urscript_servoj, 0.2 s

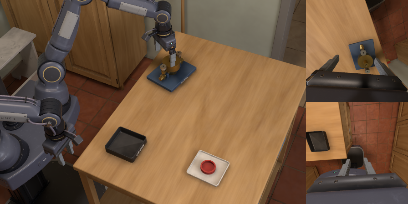R joints -22 11 4 108 -20 72 34, 366 -127 238, 0 0 -100, 0 -100 0, 40. L joints 41 20 11 80 -22 70 -147, 418 505 184, 0 0 -100, -85 53 0, 110. Torso joints 509. Base. Camera 1070 -698 1408, -35 57 -74, 89 46 -6
servoj([-0.3830, 0.1878, 0.0697, 1.8809, -0.3435, 1.2512, 0.5896]) # right
rq_move(162) # right
servoj([0.7098, 0.3532, 0.1958, 1.4026, -0.3904, 1.2298, -2.5604]) # left
rq_move(0) # left
set_torso([0.509])
set_base([0.000, 0.000, 0.0000])

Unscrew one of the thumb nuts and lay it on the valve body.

servoj([-0.3837, 0.1865, 0.0697, 1.8810, -0.3452, 1.2545, 0.5911]) # right
servoj([0.7454, 0.3825, 0.2500, 1.3988, -0.4225, 1.2185, -2.9022]) # left
rq_move(93) # left
set_base([0.000, 0.000, -0.0005])
